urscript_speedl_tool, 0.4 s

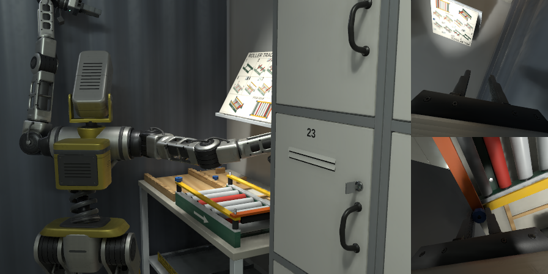R 292 434 1405, 0 100 0, -25 0 97, 27. L -444 -207 1925, 90 28 34, -38 13 91, 41. Camera 551, 0 16 99, 100 1 0

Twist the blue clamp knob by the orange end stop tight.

speedl(in_tool([0.000, 0.000, 0.000, 0.00, 0.00, 0.00]), a=5) # right
rq_move(167) # right
speedl(in_tool([0.000, 0.000, 0.000, 0.00, 0.00, 0.00]), a=5) # left
rq_move(161) # left
